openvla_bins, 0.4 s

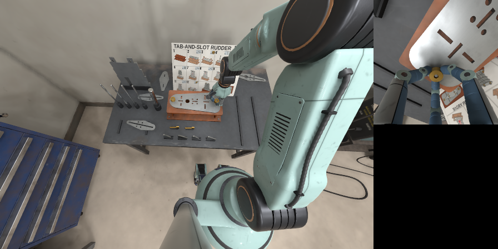R 177 -138 730, -1 37 93, -10 -92 37, 21, tips 0 -18 147, 17 10 146, -16 9 146. Base. Camera 1500, 0 -37 -93

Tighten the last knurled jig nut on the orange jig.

128 127 128 127 166 223 11 128 128 128 128 128 128 128 128 128 128 128 128
